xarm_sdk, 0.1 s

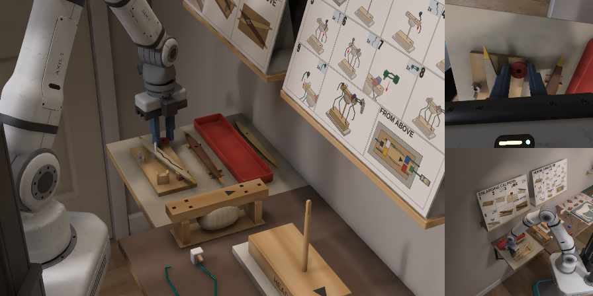R 469 -176 891, -1 0 -100, 67 -74 -1, 26. Base. Camera -977 -483 1802, 84 10 -54, 11 -99 -1
arm.set_servo_cartesian([468.7, -176.5, 891.1, -179.6, 0.2, 42.4])
arm.set_gripper_position(202)
base.move(0.0, 0.0, 0.0)

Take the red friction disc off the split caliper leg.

arm.set_servo_cartesian([468.4, -176.4, 886.4, -179.7, 0.1, 42.4])
arm.set_gripper_position(0)
base.move(0.1, 0.0, 0.0)
